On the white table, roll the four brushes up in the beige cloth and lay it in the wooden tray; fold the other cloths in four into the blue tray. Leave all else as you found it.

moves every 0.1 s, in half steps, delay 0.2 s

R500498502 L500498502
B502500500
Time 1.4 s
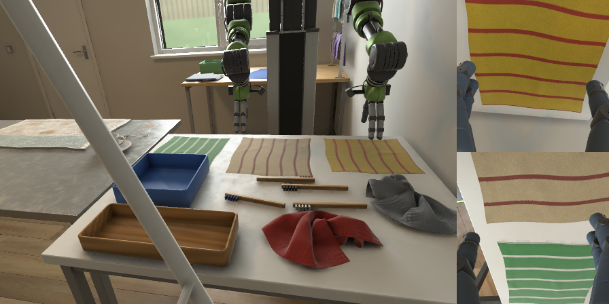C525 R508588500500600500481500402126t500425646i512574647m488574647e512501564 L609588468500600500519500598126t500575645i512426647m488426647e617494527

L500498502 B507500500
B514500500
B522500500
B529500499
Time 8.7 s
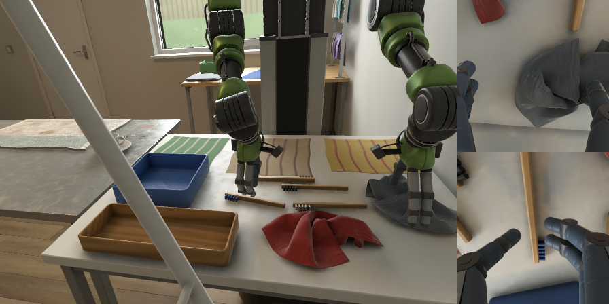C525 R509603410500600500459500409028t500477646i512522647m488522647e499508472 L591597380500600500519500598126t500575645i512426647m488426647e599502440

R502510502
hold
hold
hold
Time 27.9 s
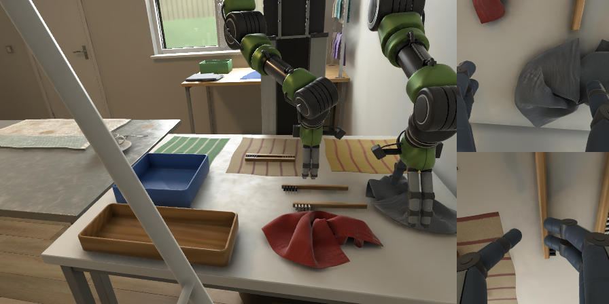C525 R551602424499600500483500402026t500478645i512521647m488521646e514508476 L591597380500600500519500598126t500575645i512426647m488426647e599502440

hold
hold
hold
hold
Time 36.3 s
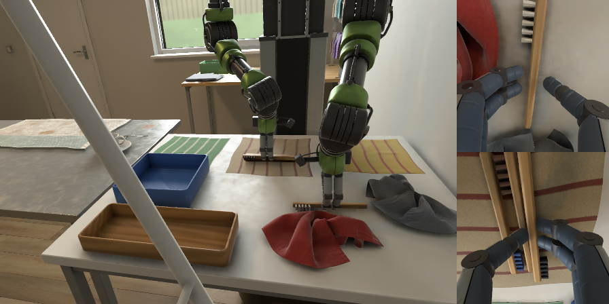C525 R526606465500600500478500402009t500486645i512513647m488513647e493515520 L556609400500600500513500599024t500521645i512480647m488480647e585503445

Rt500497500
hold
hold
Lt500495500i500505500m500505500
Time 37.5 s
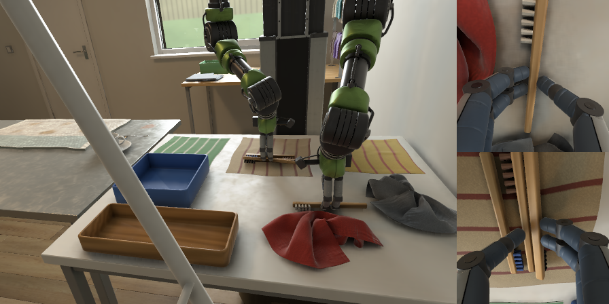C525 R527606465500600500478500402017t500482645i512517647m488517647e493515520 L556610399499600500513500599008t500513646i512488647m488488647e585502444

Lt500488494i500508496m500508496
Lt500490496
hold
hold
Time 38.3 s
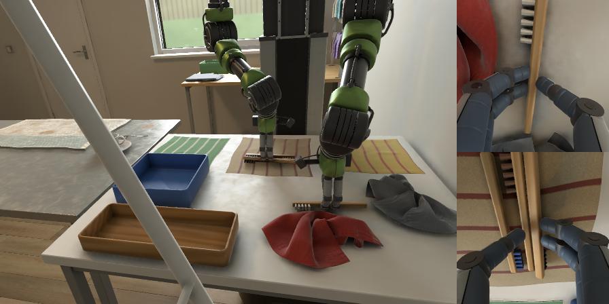C525 R526604465500600500478500402019t500482645i512517647m488517647e493515521 L556608400499600500513500599006t500512645i512488646m488488646e586503446

R467480511 L494468524
R453484514 L489472537
R436486518 L481476552
R424490521 L476480564
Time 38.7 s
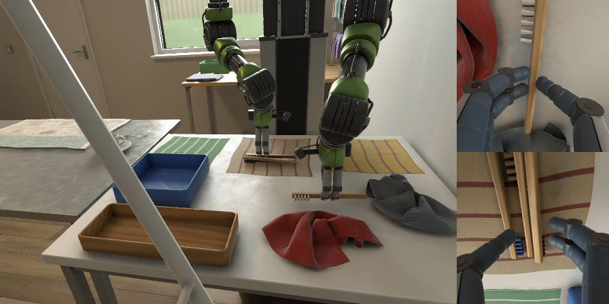C525 R521600466501600500478501402039t500471645i512527647m488527647e493514526 L555603403499600500513500599006t500512645i512488646m488488646e589507453

R420492523 L471486572
R420496523 L469488573
R422498521 L469492573500502500500
R424500519 L469494571
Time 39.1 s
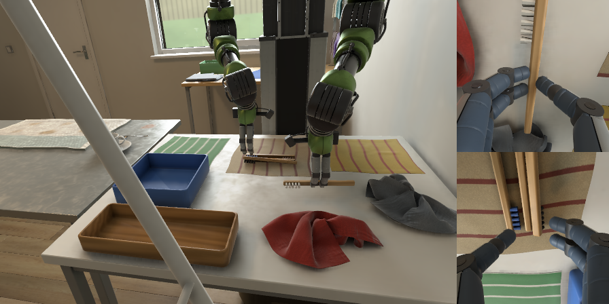C525 R508599469501600500478501402040t500471645i512528647m488528647e496513532 L550600414500600500513500599006t500512645i512488646m488488646e591511464

R426500519 L471498574500504500500
R428500519 L471498574500504500500
R430502518 L469498575500506500500
R434502518 L469498577
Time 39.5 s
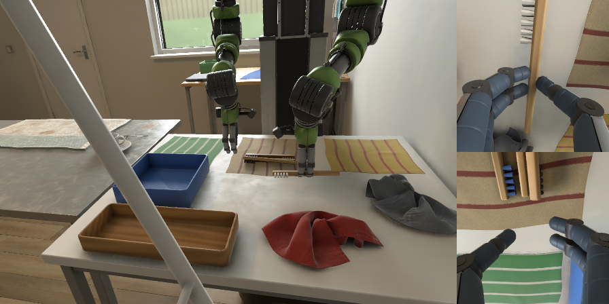C525 R495599473501600500478501402040t500471645i512528647m488528647e502512535 L545599426500600500515500599006t500512645i512488646m488488646e594513472

R440502517 L469498577500504500500
R446502515 L469498575500504500500
R453504512 L469498573500506500500
R461504510 L469498573
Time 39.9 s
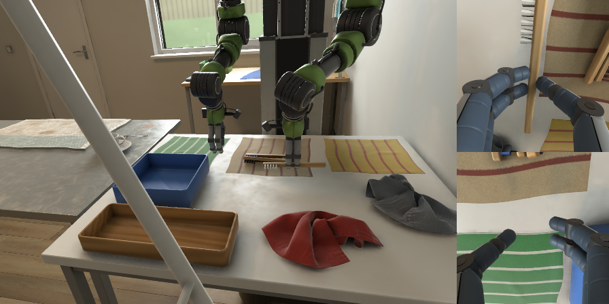C525 R484599475501600500478500402040t500471645i512528647m488528647e507512533 L539599439501600499517500599006t500512645i512488646m488488646e596514477

R475502508 L471498572500504502500
L473498572500504502500
L478500568
L478500564502504500500
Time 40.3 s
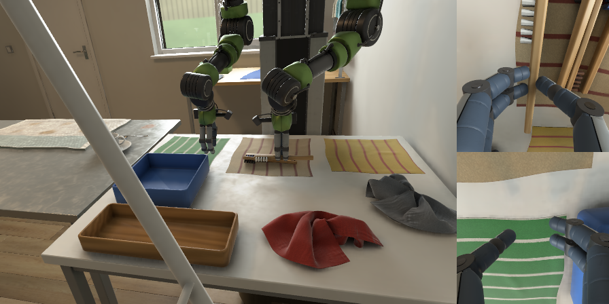C525 R479600476501600500478501402040t500471645i512528647m488528647e509512531 L534599451501600499520501598006t500512645i512488646m488488646e598515481

R500500500 L480504560
L481506556
L483510551
L486514547
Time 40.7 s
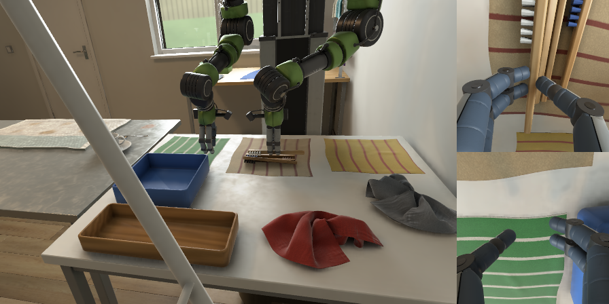C525 R479600476500600500479500402040t500471645i512528647m488528647e509512531 L530600462501600500522500598006t500512645i512488646m488488646e598515483

L488514541
L491514535
L494508522
L499504512
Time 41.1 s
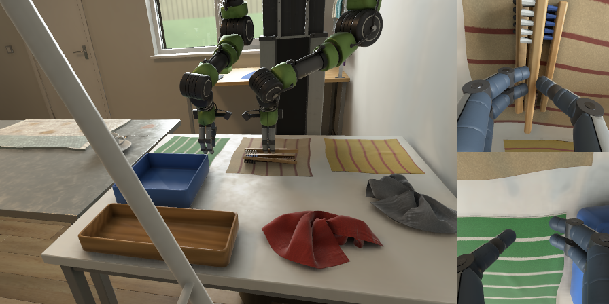C525 R478600476500600500478500402040t500471645i512528647m488528647e509512531 L528602469501600500522500598006t500512645i512488646m488488646e598515484

hold
hold
hold
hold
hold
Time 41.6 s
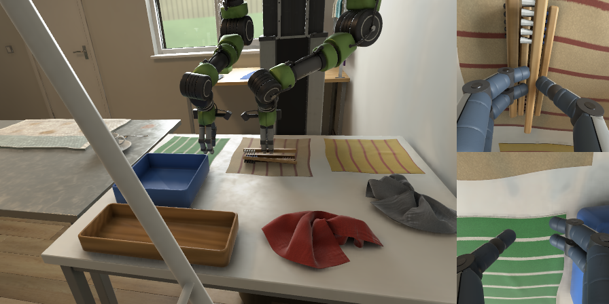C525 R478600476500600500478500402040t500471645i512528647m488528647e509512531 L528603471501600500522500598006t500512645i512488646m488488646e598515484

hold
R504500500
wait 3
L500502500
L500506500
L502510500
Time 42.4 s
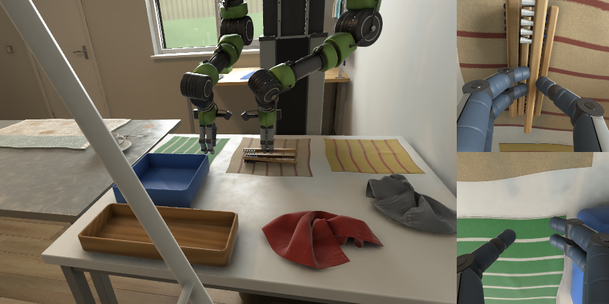C525 R479600476500600500478500402040t500471645i512528647m488528647e509512531 L528603471501600500522500598006t500512645i512488646m488488646e598515484

L502512500500500502500
L502512500
L502510500
hold
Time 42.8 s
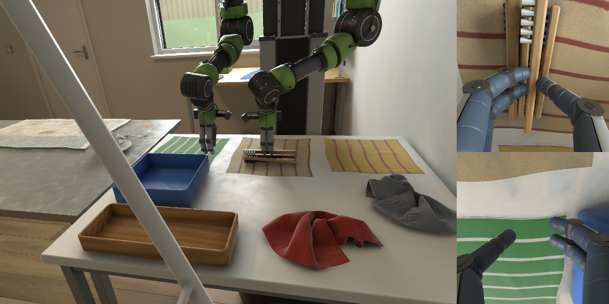C525 R479600476500600500478500402040t500471645i512528647m488528647e509512531 L528604470500600500522500598006t500512645i512488646m488488646e597515483

Lt500493498i500507498m500507498
Lt500498499i500502499m500502499
Lt500501500i500499500m500499500
Lt500502500i500498500m500498500
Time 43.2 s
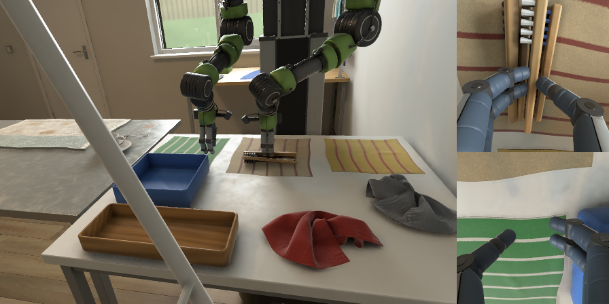C525 R479600476500600500478500402040t500471645i512528647m488528647e509512531 L528605470500600500522500598007t500512645i512488647m488488647e597515483

L502500502t500503500i500497500m500497500
Li500497500m500497500
hold
Lt500502500
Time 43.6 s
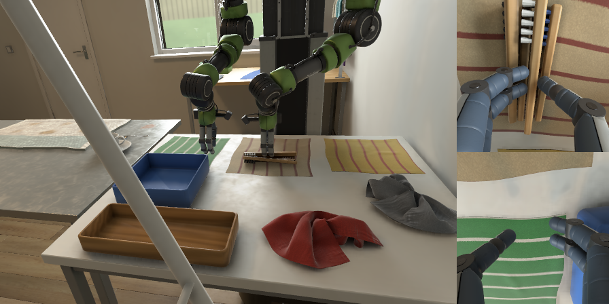C525 R479600476500600500478500402040t500471645i512528647m488528647e509512531 L528605470500600500522500598012t500515645i512486647m488486647e597515483

hold
hold
hold
hold
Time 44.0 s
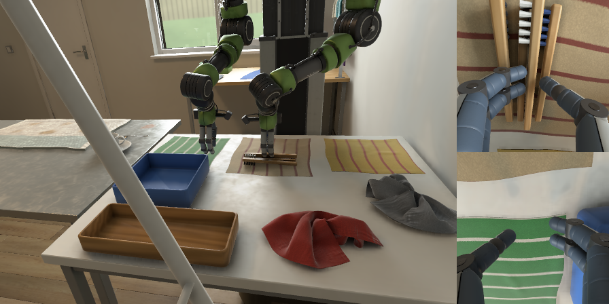C525 R479600476500600500478500402040t500471645i512528647m488528647e509512531 L528606470500600500522500598016t500517645i512484647m488484647e597515483

L502488500
L504476498
L508468497
L513470495t500504500i500496500m500496500
L517478490t500507500i500493500m500493500
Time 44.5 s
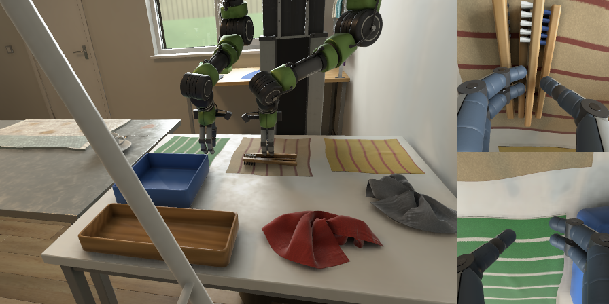C525 R479600476500600500478500402040t500471645i512528647m488528647e509512531 L528603470500600500522500598016t500517645i512484647m488484647e599515484

Rt500504500i500495500m500495500 L524486484
R512498499t500505500 L532492475
R525498494t500501500i500499500m500499500 L541494468
R539500490t500504499i500496499m500497499 L546494460
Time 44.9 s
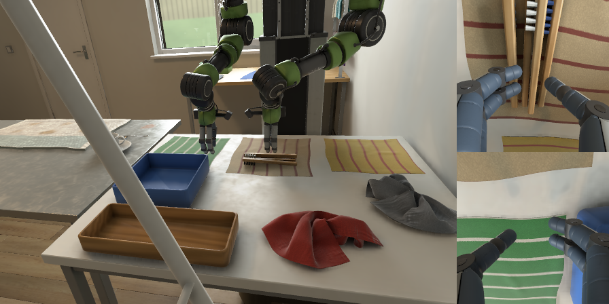C525 R479600476500600500478500402034t500474645i512524647m488524647e508512532 L532600468500600500522500598029t500524645i512478647m488478647e602515485

R545500486t500502500i500499500m500499500 L550496458
R550502483 L550498456
R548502478 L546500456498502500500
R547504472 L542504458
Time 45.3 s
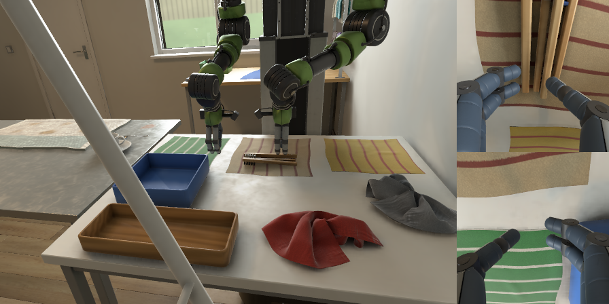C525 R486600474500600500478500402030t500476645i512523647m488523647e505512533 L540599460499600500522500598030t500524645i512477647m488477647e605516487

R541504470 L538508459
R535508465 L534514463
R530510461 L531518465
R524514456 L527520466
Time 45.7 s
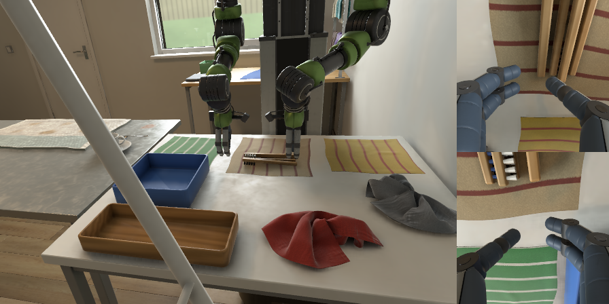C525 R493601469500600501478500402030t500476645i512523647m488523647e501513530 L546600453499600500522500597030t500524645i512477647m488477647e606516487

R518516456 L525520468
R512516459 L521518474
R507514465498502500500 L518516478
R504508476 L511510487
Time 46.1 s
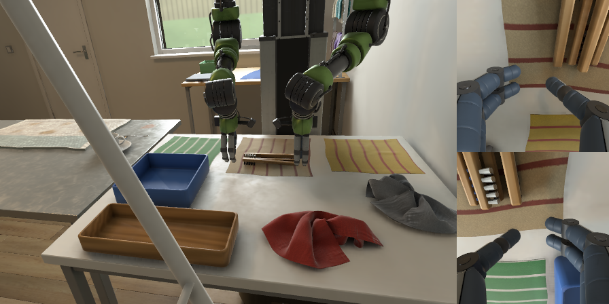C525 R497604461500600501478501402030t500476645i512523647m488523647e499514523 L551604447499600500523500597030t500524645i512477647m488477647e605516486

hold
R502500500500500500500
hold
hold
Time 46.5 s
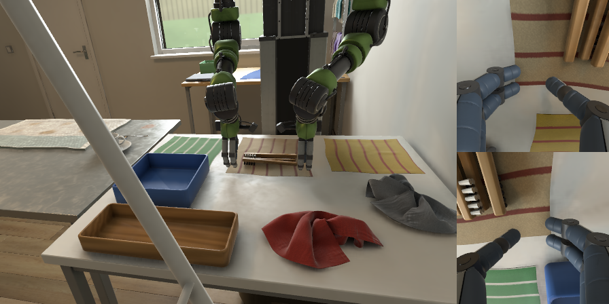C525 R497605458500600500478500403030t500476645i512523647m488523647e499515520 L552605445500600500522500597030t500524645i512477647m488477647e604515485

hold
R500502500 L500502502
R500506502 L500506502
R500510502 L502512502
R502512502 L502514502
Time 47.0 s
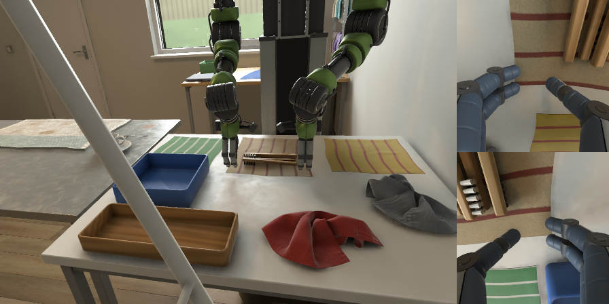C525 R497605458500600500478500403030t500476645i512523647m488523647e499515519 L552605445500600500522501597030t500524645i512477647m488477647e604515485

R502514502 L502514502500500498500
R502514504 L500514502
R500514502500498500500 L502514504
R500510502 L500512504
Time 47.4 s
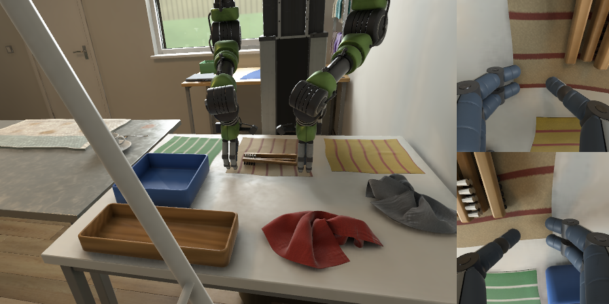C525 R497608458500600500478500403030t500476645i512523647m488523647e499515519 L552608446500600500522500597030t500524645i512477647m488477647e603515484

hold
R502502502 L500502502
hold
hold
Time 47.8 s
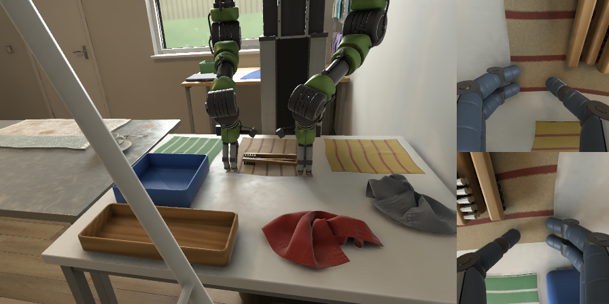C525 R497609458500600500479500402030t500476645i512523647m488523647e499515518 L552610446501600500522500597030t500524645i512477647m488477647e603515483

hold
R500500502
R500502502 L502502500
R500504502 L502504500
R502504502 L500506500
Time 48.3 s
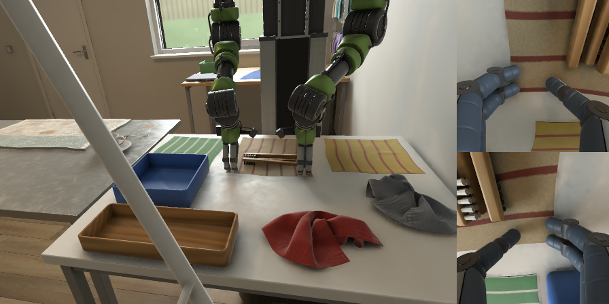C525 R497610458500600500479500402030t500476645i512523647m488523647e499515518 L552610446501600500522500597030t500524645i512477647m488477647e603515483

R502504502 L500504502
R502504502 L500506502
hold
L502504502
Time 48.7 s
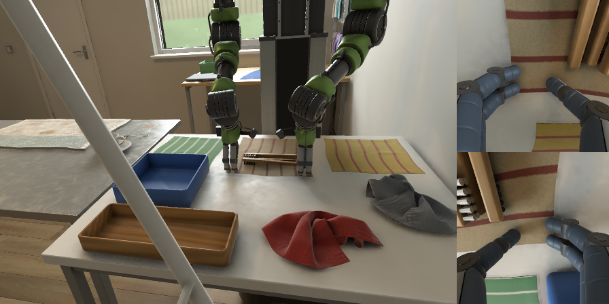C525 R497610458500600500479500402029t500476645i512523647m488523647e499515518 L552610446500600500522500597029t500524645i512478646m488478647e602515483

Ri500501500 Li500499500m500499500
hold
Rt500499500
Lt500500501i500498501
Rm500501500
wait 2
L502504502t500499500i500499500
Rt500506499i500496499m500496499 Lt500495498i500503499m500503499
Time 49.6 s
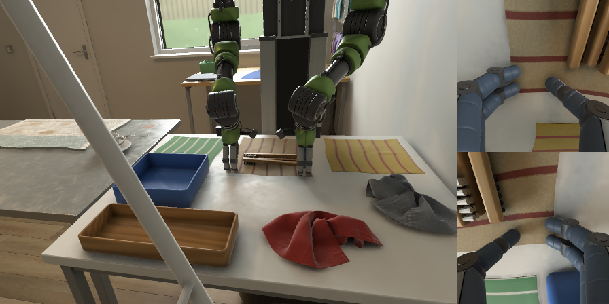C525 R497610458500600500479500402030t500476645i512523646m488523646e499515517 L552610446500600500523500597029t500524646i512477647m488477646e602515483

R502504504t500512496i500491497m500491497 Lt500491497i500507498m500506498
Rt500516494i500487496m500487496 Lt500489496i500509498m500508498
Rt500511496i500490498m500490498 L502502504
R500502502t500503500i500496500m500496500 Lt500507503i500496502m500497502
Rt500498503i500501502m500501502 L502502504i500493503
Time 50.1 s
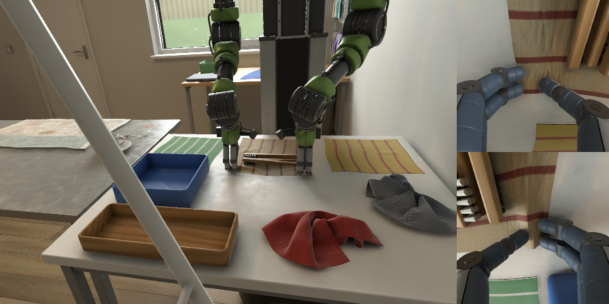C525 R497611458500600500479500402004t500490640i512512643m488512643e499515517 L552611446500600500522500597012t500513642i512485644m488484644e602515483

R502498502i500501502m500501502 L502500502t500508503i500491503m500494502
R502498502 Lt500504501i500492502m500494502
Rt500501500i500499500m500499500
Rt500502500 L500502500t500504501i500493502
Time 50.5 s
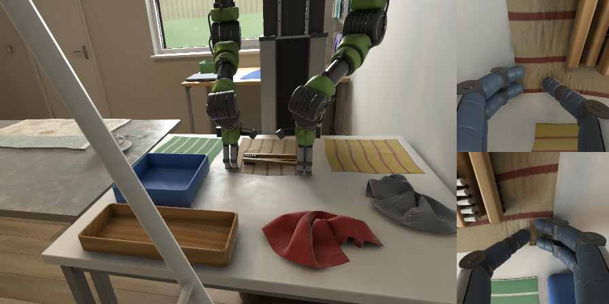C525 R497611459500600500479500402006t500488643i512511645m488511645e499515518 L552610446500600500522500597022t500520645i512481646m488481646e602515483

Li500493502m500495502
Rt500489502i500511502m500511502 Lt500505501
Ri500514503m500514503 Li500493502m500494501
Rt500489502i500515503m500514503 Lt500502500m500495501
Rt500492502i500512502m500511502
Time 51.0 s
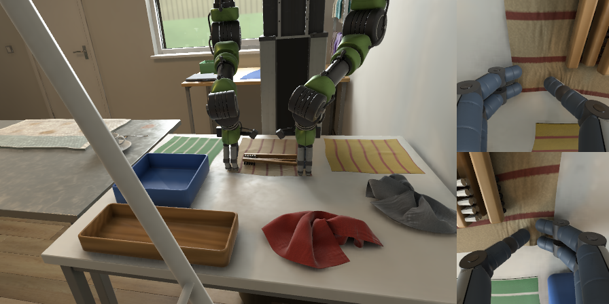C525 R498610458500600500479500402015t500484644i512516645m488516645e499515518 L552610446500600499522500597028t500523646i512478647m488479647e602515483

Ri500510502m500509502
Lt500500501
Rt500496501
Li500497501
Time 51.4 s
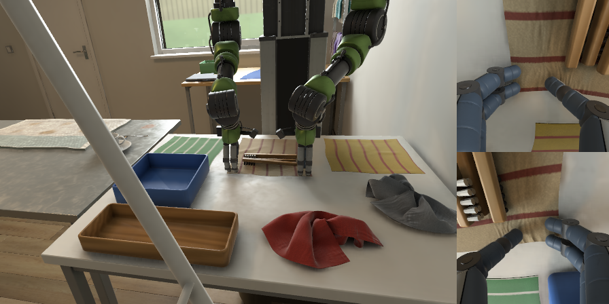C525 R498610459500600500479500402028t500478645i512523646m488523646e499515518 L552610446500600500523500597028t500523646i512477647m488477647e602515483

Rt500496501i500504502m500504502 Lm500499501
hold
Li500498501m500499500
R500504500t500499500i500503501m500503501 Lt500500499m500499500
Rt500501500i500502501 Li500499501
Rm500502501 Lm500499500
Rt500505500i500496500m500496500 Lt500496500i500505500m500505500
R500502502t500506500i500494500m500495500 L502502502i500506500
Rt500506500m500494500 L502502504i500506500m500506500
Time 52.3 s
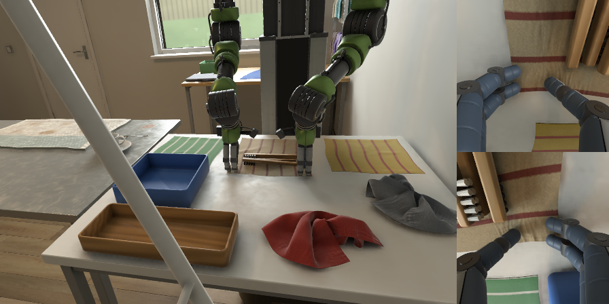C525 R498610458500600500479500402028t500478646i512523647m488522647e499515518 L552610446500600499522501597026t500522645i512478647m488478647e602515483

Rt500506500i500494500m500494500 Lt500496500i500505500m500505500
R502504504t500506500i500494500m500494500 L501504506t500496500i500505500m500505500
R501504506t500506500i500495500m500495500 Lt500496500i500505500m500505500
Rt500506500i500495500m500495500 L503504506t500496500i500505500m500505500
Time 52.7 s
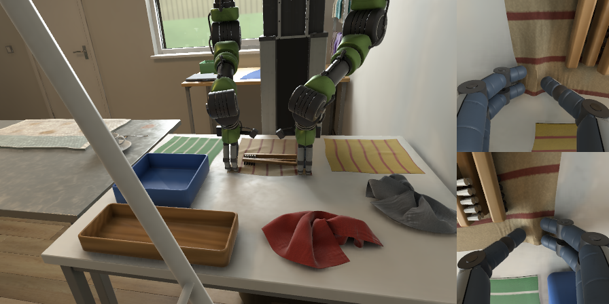C525 R498610459500600500479500402014t500485646i512515647m488515647e499515518 L552610446500600499522500597014t500517645i512486647m488485647e603515483

Rt500506500i500495500m500495500 Lt500496500i500505500m500505500
R500502502t500506500i500495500m500495500 Lt500496500i500505500m500505500
R500504502t500506499i500495500m500495500 L502504502t500496500i500504500m500505500
R500504502t500507499i500495500m500495500 L502504504t500496500i500504500m500504500
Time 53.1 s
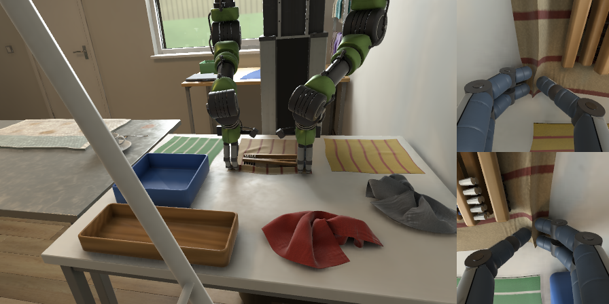C525 R498610460500600500479500402002t500491646i512510647m488509647e499515519 L552610447500600500522500597003t500512645i512492646m488491646e603515484

Ri500495500m500494500 Lt500496500i500504500m500504500
R500504502t500502499i500494499m500496499 Lt500496500i500504500m500505500
R500504502i500493499m500499499 Lt500501500i500505500m500505500
Rt500509496i500494497m500493497 Lt500499499i500501499m500501499
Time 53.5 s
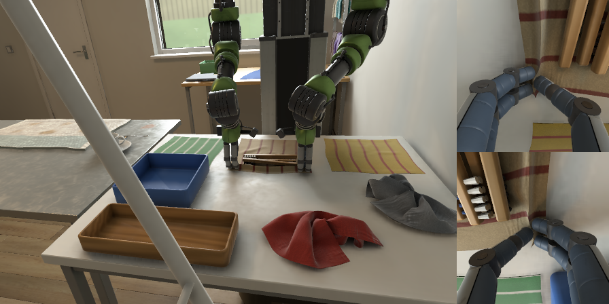C525 R498610460500600500479500402000t500491647i512507648m488508648e499515519 L552610447500600500522500597000t500510646i512494647m488494647e603515484

Rt500518491i500488494m500486494 L502504502t500488495i500509496m500509496
Rt500526485i500482490m500479490 Lt500479489i500515492m500515492
Rt500527484i500480489m500479489 Lt500474485i500520489m500520489
Lt500475486
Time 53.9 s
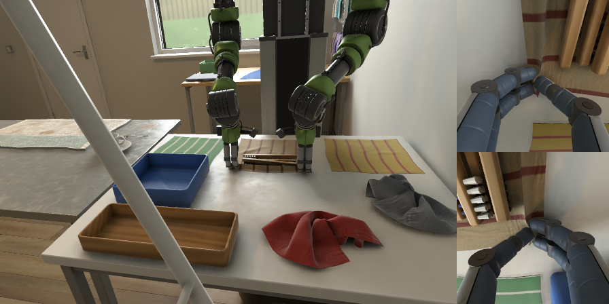C525 R498610460500600500479500402000t500493646i512505647m488505646e499515519 L552610447500600500522500597000t500509645i512495646m488496646e603515484

Li500519490
Lm500518490
hold
R500500502
R502496502 L502496502498500500500
R502488504496500502500 L502488504496500502500
R503480506492500501500 L501480506492500501500
R503474510490500503500 L501474510490500503500
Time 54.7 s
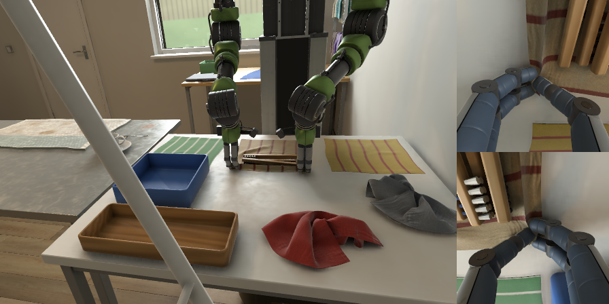C525 R498610460500600500479500402000t500494645i512505646m488504646e499515520 L552610447500600499522501597000t500508644i512496646m488497646e604516485

R503474512488502503500 L501472512488500503500
R503474512488502503500 L503474514488500503500
R503476512486500503500 L503476512488500503500
R505476514486500503500 L505478514488500503500
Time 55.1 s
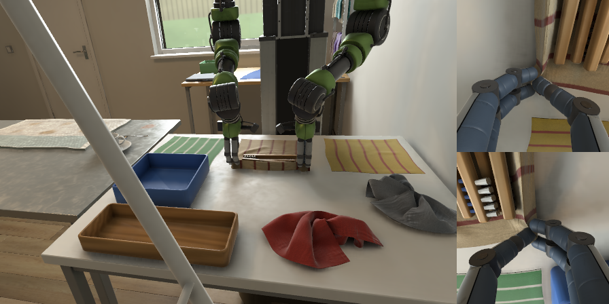C525 R498606461499600494478494403000t500494645i512505646m488504646e499514527 L552606448499600493522507597000t500507644i512497646m488497646e608516489

R504478516486500503500 L503478514486500503500
R502480516486500503500 L504480516486500503500
R502484516486500503500 L504484516486500503500
R502486516488500503500 L504488516488500503500
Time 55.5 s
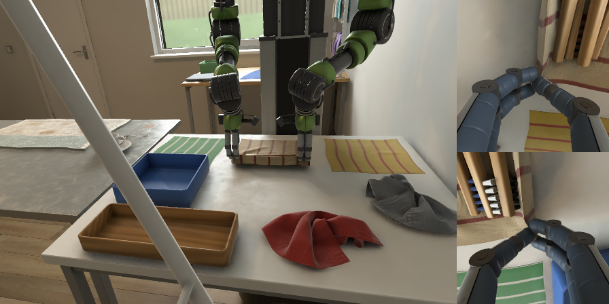C525 R499602463497599486478486404000t500494645i512505646m488504646e499512535 L553602450497599486522515596000t500507644i512497646m488497646e614515493

R503490514488500503500 L504492516490500503500
R503494512490500501500 L503494514490500501500
R501498510
hold
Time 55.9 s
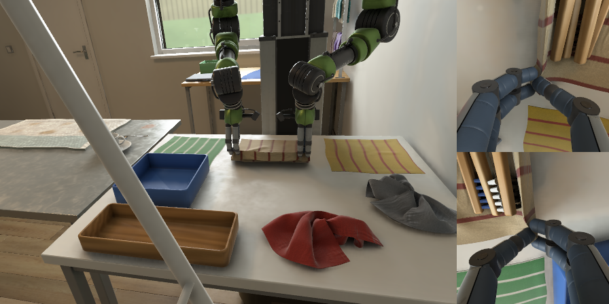C525 R499600465496598478478478405000t500494645i512505646m488504646e498510541 L553600453496598478522522595000t500507644i512497646m488497646e619514496

hold
L502500502500500502500
hold
hold
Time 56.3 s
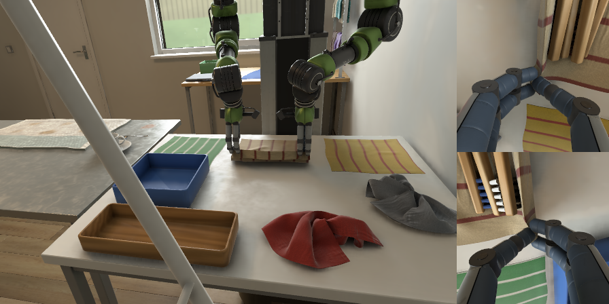C525 R499599466496597477478476405000t500494645i512505646m488504646e498509543 L553600454496597476522524595000t500507644i512497646m488497646e620514496

hold
R501498506496500502500 L501498506496500500500
R503496512494500503500 L501496510494500499500
R504496518490500503500 L502494518492500501500
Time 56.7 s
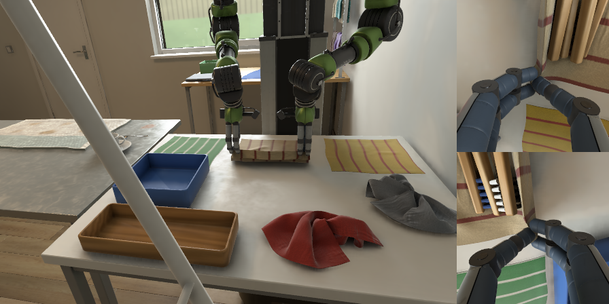C525 R499600466496597477478476405000t500494645i512505646m488504646e498509543 L553600454495597476521524595000t500507644i512497646m488497646e620514497

R504496520488500503500 L504494522490500503500
R506496525488500503500 L506496527488500503500
R506496527486500503500 L506496527486500503500
R505498529486498503500 L506498527484500502500
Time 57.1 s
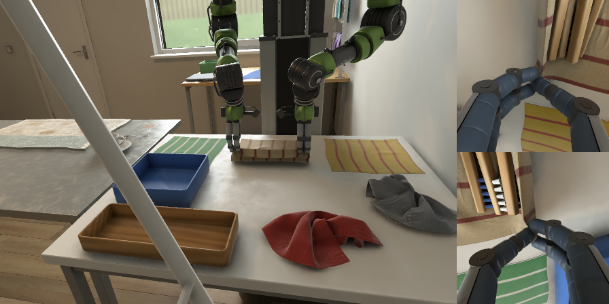C525 R500599469494596471479470407000t500494645i512505646m488504646e496507549 L554599457495596471521529593000t500507644i512497646m488497646e625513498

R505498529484498502500 L506500527484500502500
R505502529484500504500 L505502529484500504500
R505502529484500502500 L505504529486500505500
R506506527484500502500 L506506527486500503500
